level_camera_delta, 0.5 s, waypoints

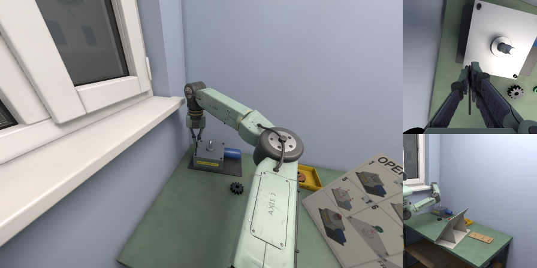R -22 382 560, 0 100 0, 100 0 -3, 4. Base. Camera 537, 0 51 86, 100 0 0

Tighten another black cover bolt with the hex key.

R518486555503382500496
